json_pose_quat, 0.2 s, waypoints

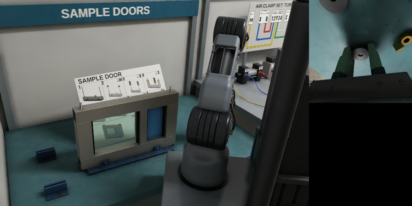R -30 -360 780, 0 0 -100, 42 -91 0, 31. Base. Camera 151 709 1453, 9 -89 -44, -99 -11 3
{"arm": {"position": [-0.030, -0.360, 0.780], "rotation": [0.002, -0.977, -0.214, -0.001], "gripper": 0.031}, "base": [0.000, 0.000, 0.000]}

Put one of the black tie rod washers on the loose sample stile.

{"arm": {"position": [-0.030, -0.360, 0.781], "gripper": 0.016}}
